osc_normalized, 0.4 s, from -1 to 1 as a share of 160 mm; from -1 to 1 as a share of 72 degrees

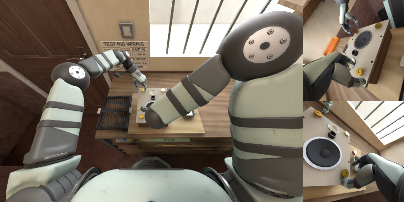R 381 -77 148, 0 1 -100, 83 -56 -1, 32, tips 12 8 105, 13 70 105, 5 37 62, -8 34 55. L 570 70 151, -1 1 -100, 42 91 0, 32, tips 13 -9 105, 13 -70 105, 5 -36 62, -9 -34 55. Base. Head 0 55. Camera 129 0 636, 57 0 -82, 0 -100 0

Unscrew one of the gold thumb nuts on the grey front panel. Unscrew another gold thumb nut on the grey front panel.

[-0.006, -0.001, 0.002, 0.000, 0.000, 0.000, 0.21, 0.000, 0.000, 0.000, 0.000, 0.000, 0.000, 0.000, 0.000, 0.000, 0.000, 0.000, 0.000, 0.013, -0.070, -0.020, -0.001, -0.004, -0.067, 0.21, 0.000, 0.000, 0.000, 0.000, 0.000, 0.000, 0.000, 0.000, 0.000, 0.000, 0.000, 0.000, 0.000, 0.000, 0.000, 0.000, 0.000]
